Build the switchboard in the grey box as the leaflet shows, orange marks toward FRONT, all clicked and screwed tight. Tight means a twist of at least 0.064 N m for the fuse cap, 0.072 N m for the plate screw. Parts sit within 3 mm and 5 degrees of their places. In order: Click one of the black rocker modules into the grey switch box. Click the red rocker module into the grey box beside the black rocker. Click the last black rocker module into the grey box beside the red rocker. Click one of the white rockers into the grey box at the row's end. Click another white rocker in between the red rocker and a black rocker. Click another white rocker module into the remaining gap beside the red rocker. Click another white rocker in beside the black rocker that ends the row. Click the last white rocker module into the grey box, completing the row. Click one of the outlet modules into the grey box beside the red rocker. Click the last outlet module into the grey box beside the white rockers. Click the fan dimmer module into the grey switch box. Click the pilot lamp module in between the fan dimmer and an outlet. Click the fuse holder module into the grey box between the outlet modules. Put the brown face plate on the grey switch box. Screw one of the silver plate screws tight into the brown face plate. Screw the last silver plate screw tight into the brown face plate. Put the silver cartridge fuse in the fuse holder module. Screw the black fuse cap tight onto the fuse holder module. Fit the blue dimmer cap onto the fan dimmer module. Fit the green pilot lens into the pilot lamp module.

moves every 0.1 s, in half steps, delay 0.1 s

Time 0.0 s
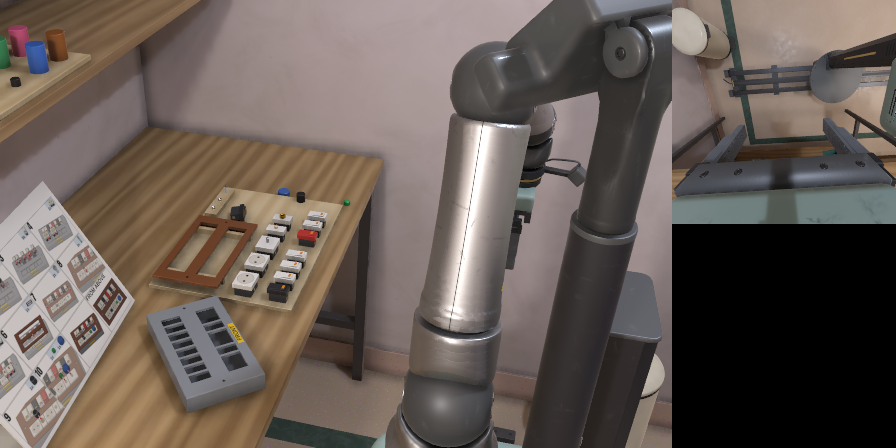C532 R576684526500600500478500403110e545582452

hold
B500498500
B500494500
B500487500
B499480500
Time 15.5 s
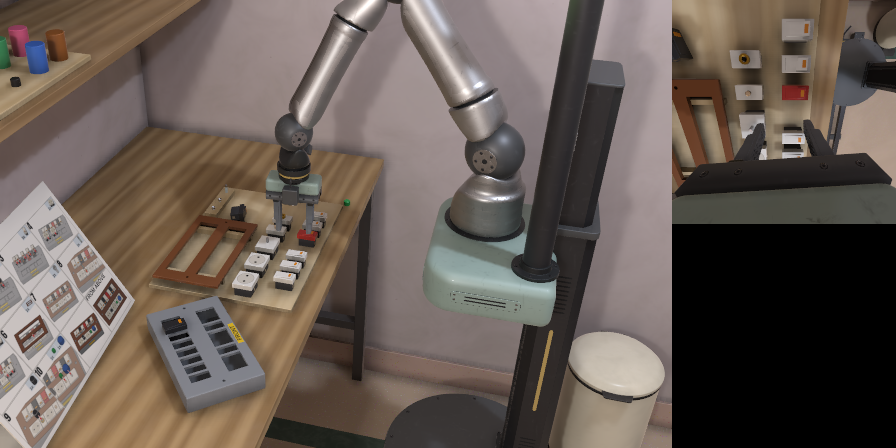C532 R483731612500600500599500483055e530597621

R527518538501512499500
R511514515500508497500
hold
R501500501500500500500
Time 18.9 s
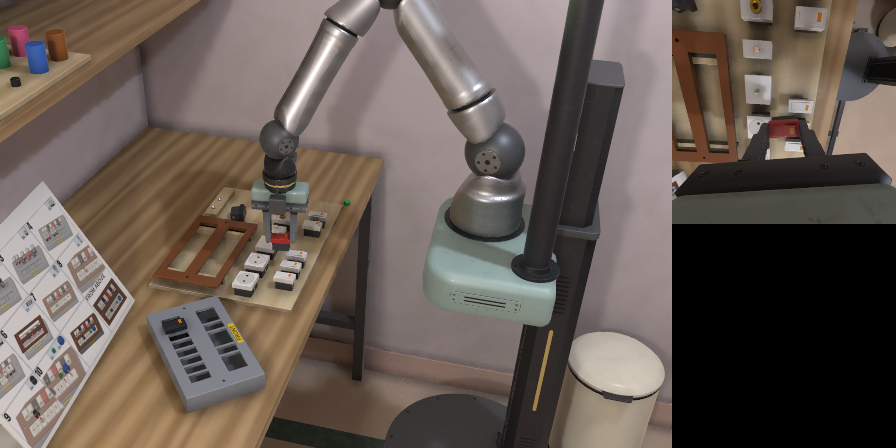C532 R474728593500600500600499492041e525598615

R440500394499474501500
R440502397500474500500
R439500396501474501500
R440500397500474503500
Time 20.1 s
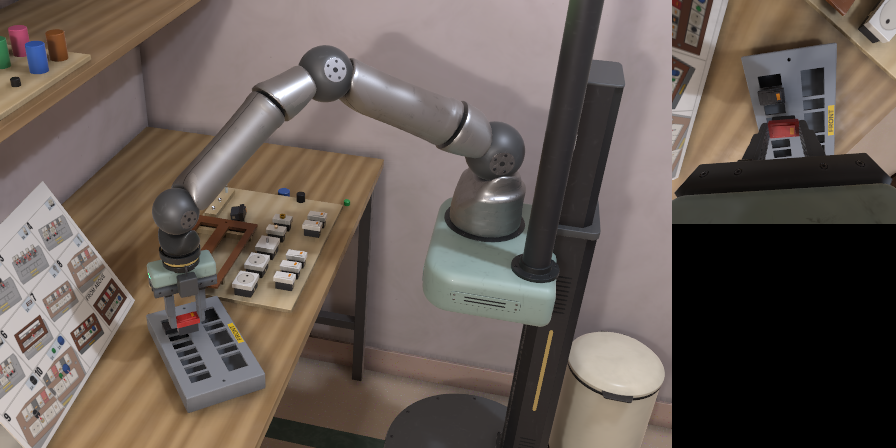C532 R436730527500600500591500542041e497631581

R497504494
hold
hold
R500506503499500501500
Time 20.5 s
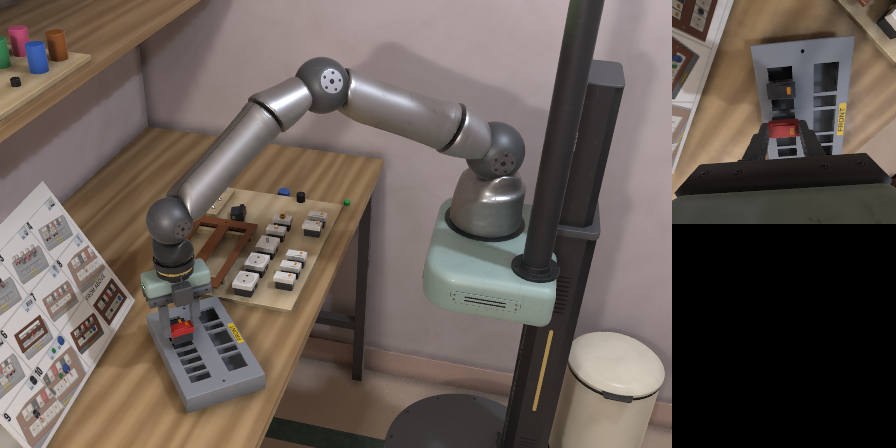C532 R435732525500600500589500546041e496635579

R500510503497500500500
R500512503
R500512500
R500516500
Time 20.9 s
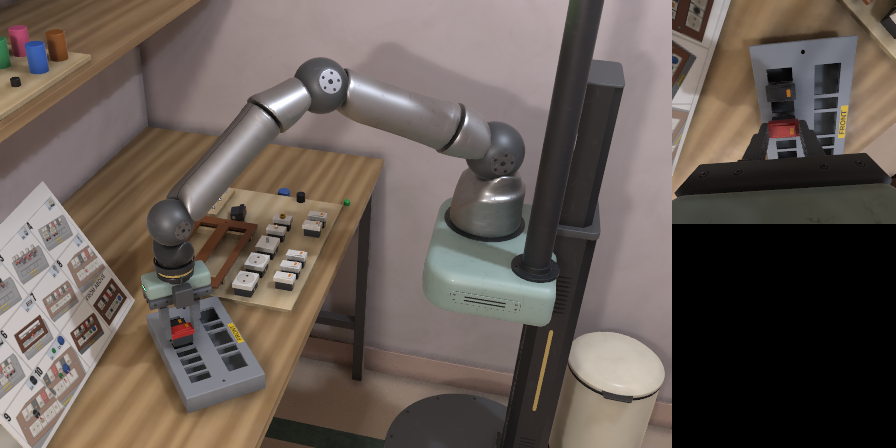C532 R435734525500600499589500546041e495635580

R500520500
R500526500
R499526501
R499526501
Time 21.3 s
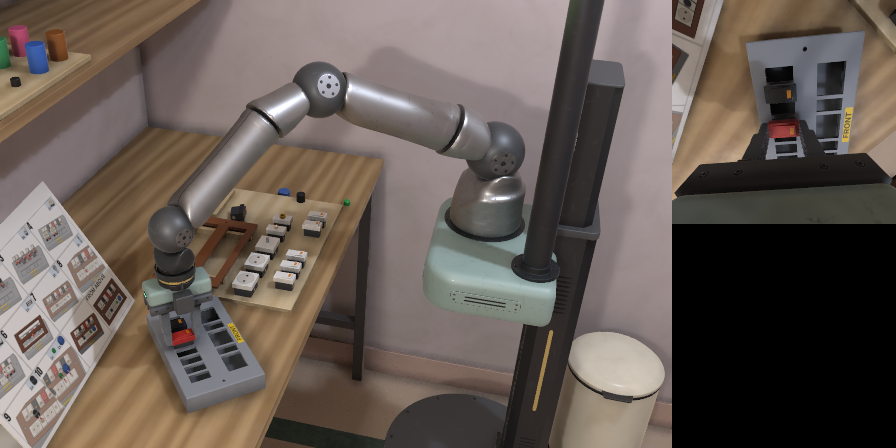C532 R435737525500600499589500546041e494637579

R500530503
R500528503
hold
hold
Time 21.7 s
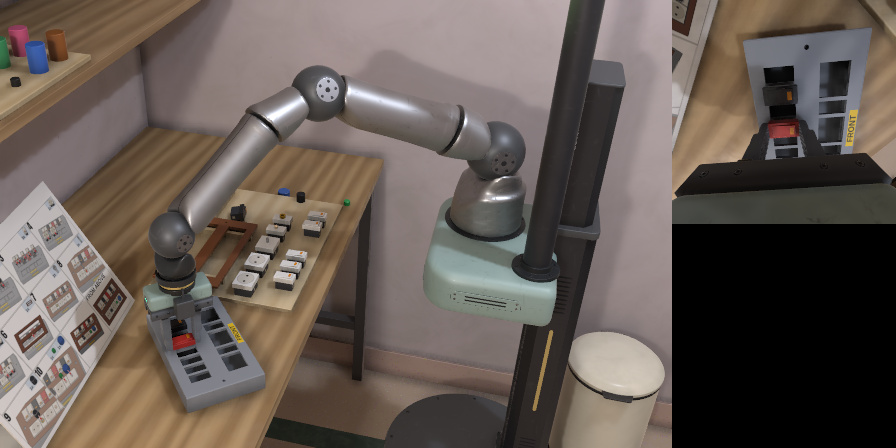C532 R435739525500600499589500546041e494639579

R500512503
R500504503500500500510
R500502503
hold
hold
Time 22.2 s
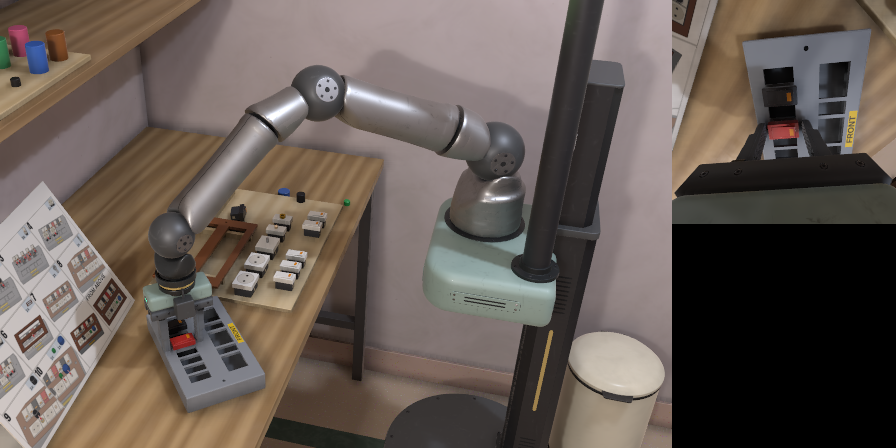C532 R435740525500600499589500546051e494638579

R500496500
R500482500
R501466504500504500500e504484513
R504464531497520500500e509468533
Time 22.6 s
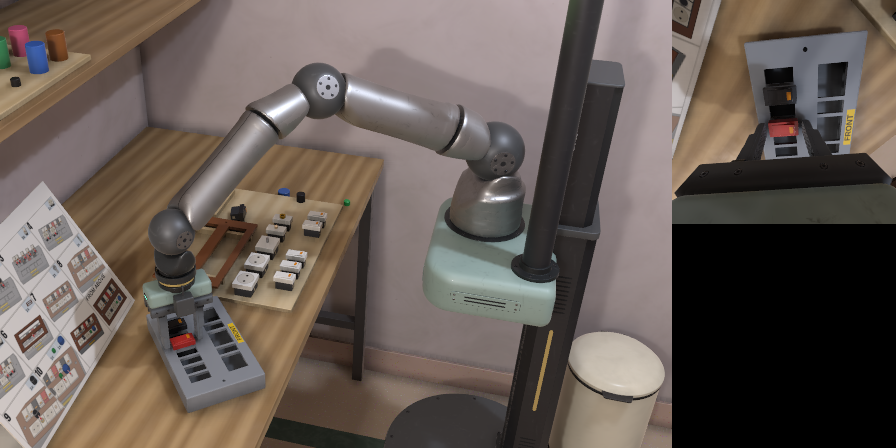C532 R435738525500600499589500546051e494637579

R509470565494538497500
R515480598492544497500
R517492615492542497504
R518498622493546498500
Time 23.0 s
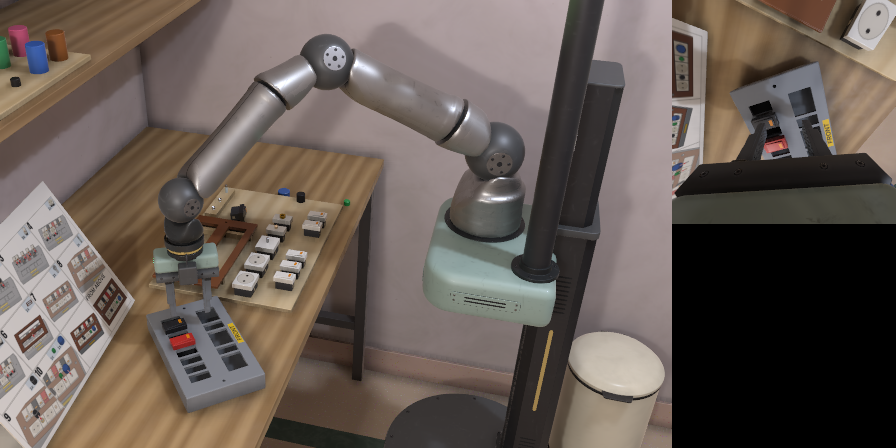C532 R437731542500600495598501520051e498628590

R517498618492554500500
R517498618490560501500
R515500622490564501500
R515500622489564502500
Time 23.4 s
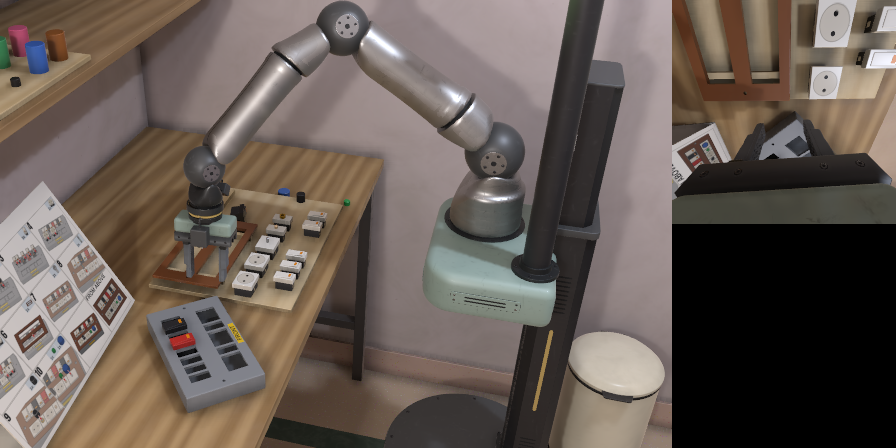C532 R441731569496599488597501477055e505617607

R515500622490566504500
R514500624491566505500
R512500622490564507500
R514500624491564508500
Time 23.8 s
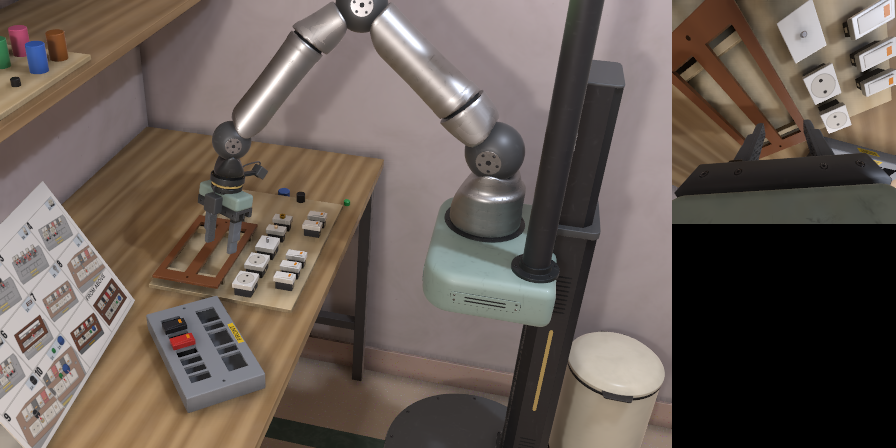C532 R444731596485598485574501433055e514610619

R515500625494562508500
R515498625497556508500
R515500625497550506500
R514504621497544506500
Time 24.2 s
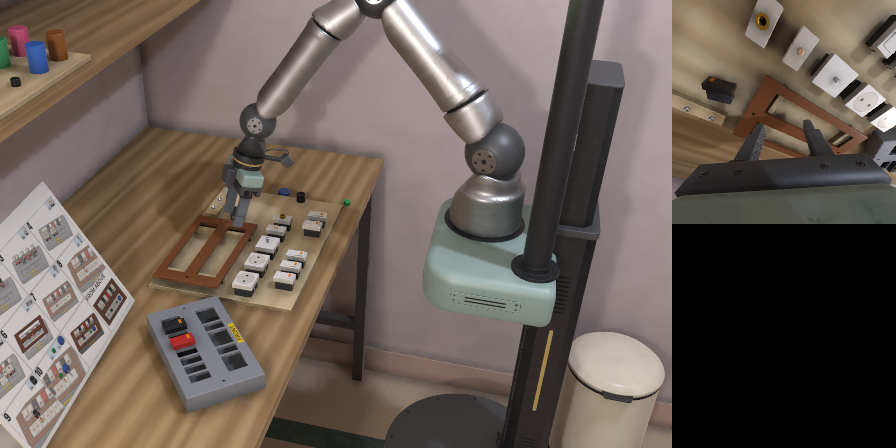C532 R447731620474596489541500409055e522606629

R511510612498540507500
R509516584501536507500
R506520554500532506500
R502514523500520503500
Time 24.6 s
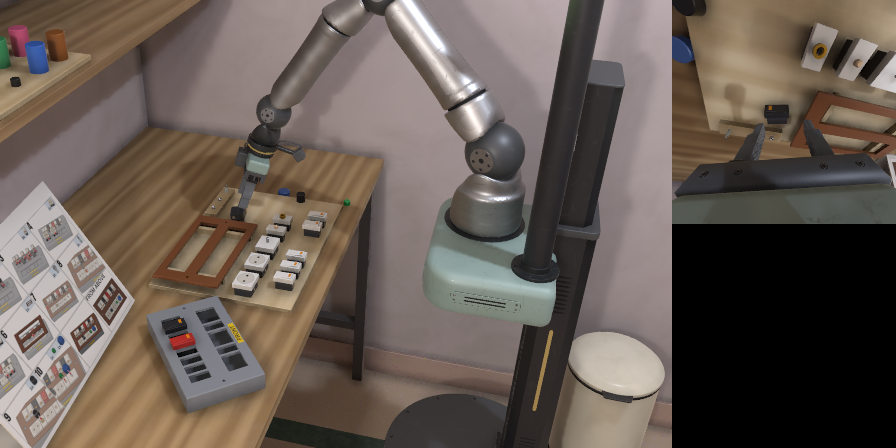C532 R450733645467594498507500400055e525607636

hold
hold
hold
R500512500499498517500
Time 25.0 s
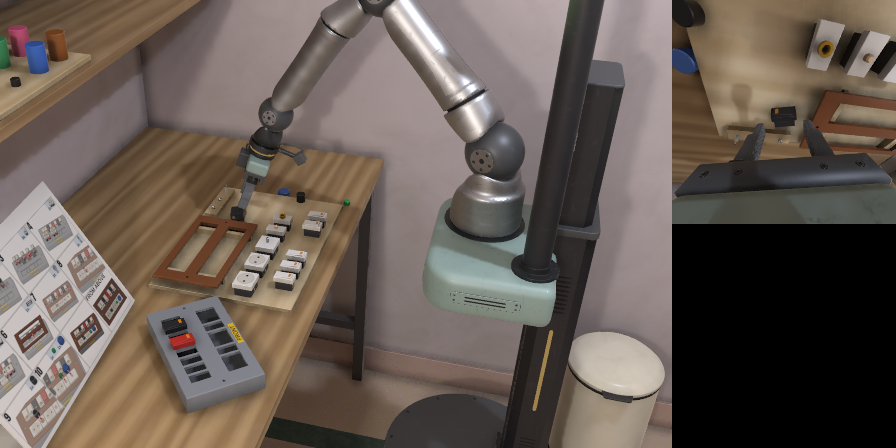C532 R450735647466594500501500400055e524608636

R500520500500498533500
R501524501500498530500
R500528497499498520500
R500532497498500510500
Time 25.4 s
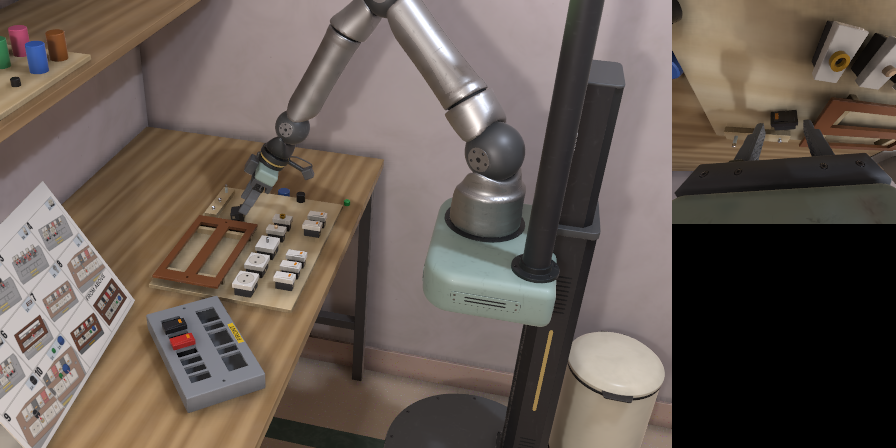C532 R450739647449586499502500400055e528611645

R501530501
R500516500
R500504500500500500460
R500500500501500501460
